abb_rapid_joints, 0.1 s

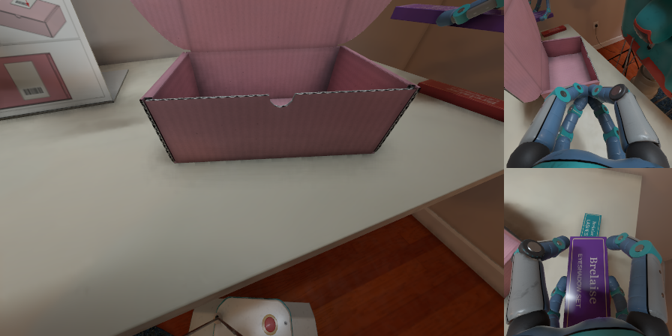R joints 51 86 -43 129 69 -42 163, 510 -272 132, 63 47 -62, 7 -83 -55, 69, tips 0 -38 123, 38 0 123, 0 45 124, -46 0 124. L joints 26 63 -7 122 -50 73 -97, 357 174 179, -16 -90 -41, -74 -16 65, 3, tips 0 8 122, 6 0 123, 0 -8 122, -8 0 121. Torso joints 343. Base. Head 2 46. Camera 177 -17 135, 68 4 -73, 4 -100 -2
T_ROB_R: MoveAbsJ [51.1,85.8,-43.3,128.9,68.6,-42.0,163.4], vmax, fine, tool0;
T_ROB_R: g_MoveTo 69.5;
T_ROB_R: Set_thumb [0.0,-37.9,123.2];
T_ROB_R: Set_index [37.6,0.0,123.0];
T_ROB_R: Set_middle [0.0,44.9,123.6];
T_ROB_R: Set_ring [-45.9,0.0,123.6];
T_ROB_L: MoveAbsJ [26.3,62.9,-6.6,121.9,-50.3,73.3,-97.5], vmax, fine, tool0;
T_ROB_L: g_MoveTo 3.1;
T_ROB_L: Set_thumb [0.0,8.3,122.0];
T_ROB_L: Set_index [6.4,0.0,122.7];
T_ROB_L: Set_middle [0.0,-8.2,122.3];
T_ROB_L: Set_ring [-8.1,0.0,121.4];
Set_torso [343.2];
Set_base [0.0,0.0,0.0];
Set_head [2.2,45.8];

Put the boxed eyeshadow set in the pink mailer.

T_ROB_R: MoveAbsJ [46.5,95.2,-41.1,135.8,78.1,-34.3,155.1], vmax, fine, tool0;
T_ROB_R: g_MoveTo 54.8;
T_ROB_R: Set_thumb [0.0,-38.1,123.3];
T_ROB_R: Set_index [37.6,0.0,123.1];
T_ROB_R: Set_middle [0.0,2.1,108.5];
T_ROB_R: Set_ring [-3.0,0.0,108.6];
T_ROB_L: MoveAbsJ [26.2,63.0,-6.5,121.9,-50.3,73.3,-97.5], vmax, fine, tool0;
T_ROB_L: g_MoveTo 0.2;
T_ROB_L: Set_thumb [0.0,6.7,121.2];
T_ROB_L: Set_index [0.5,0.0,120.0];
T_ROB_L: Set_middle [0.0,-5.8,121.1];
T_ROB_L: Set_ring [-5.5,0.0,120.3];
